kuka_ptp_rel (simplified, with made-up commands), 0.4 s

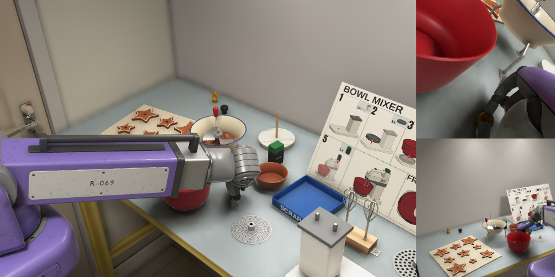R joints 24 74 42 39 -67 -85, 573 -112 858, 0 1 -100, 67 74 1, 0, tips 18 34 104, 19 61 105, 7 33 70, -8 28 64, -17 31 57. Torso joints 698. Base. Camera -107 -759 1683, 57 61 -56, 71 -71 -5

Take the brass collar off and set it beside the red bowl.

PTP_REL {A1 0.03, A2 -0.32, A3 0.6, A4 0.09, A5 0.23, A6 -0.24}
SET_thumb({thumb_x 0.1, thumb_y -1.1, thumb_z 0.4})
